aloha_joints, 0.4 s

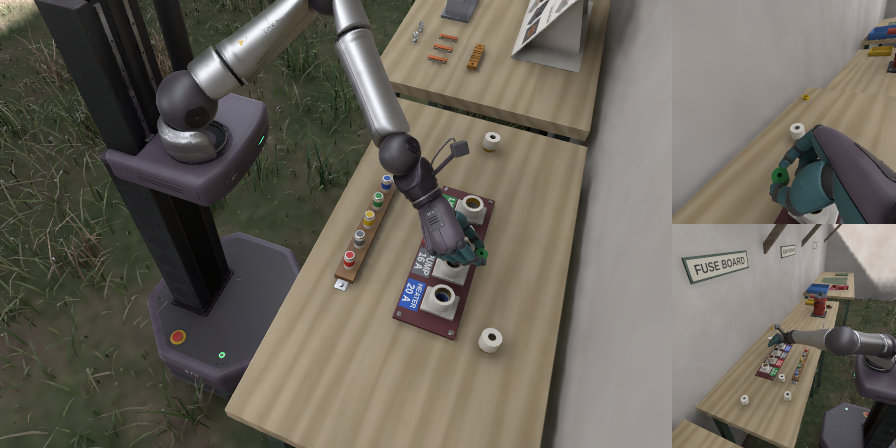R joints -50 65 -66 105 133 15 -12, 675 -31 87, 70 22 -68, 30 -95 0, 9, tips 15 31 124, 15 65 126, 7 44 69, -10 41 62, -21 40 56. Torso joints 654. Base. Camera 618 -614 848, -23 57 -79, 93 37 0
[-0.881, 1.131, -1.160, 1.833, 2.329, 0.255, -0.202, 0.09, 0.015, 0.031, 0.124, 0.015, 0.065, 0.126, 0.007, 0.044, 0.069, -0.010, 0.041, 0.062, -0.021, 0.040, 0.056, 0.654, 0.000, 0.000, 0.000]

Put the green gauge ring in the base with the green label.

[-1.136, 1.135, -1.182, 1.904, 2.365, 0.229, -0.184, 0.00, 0.016, 0.037, 0.123, 0.015, 0.061, 0.125, 0.006, 0.044, 0.069, -0.010, 0.041, 0.062, -0.021, 0.040, 0.056, 0.654, 0.000, 0.000, 0.000]
